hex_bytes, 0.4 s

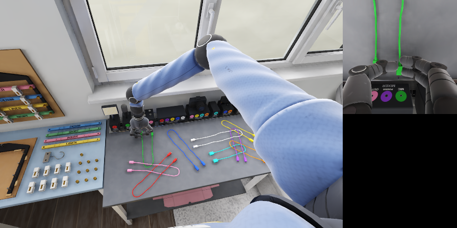R -162 928 630, 0 100 0, -99 0 -13, 3, tips 0 -15 157, 15 8 160, -15 14 160. Base. Head -16 49. Camera 959, 3 75 66, 100 -4 0

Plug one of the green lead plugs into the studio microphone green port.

840B076776B589C760FFF8007F280F80080D813800812810800800800800800
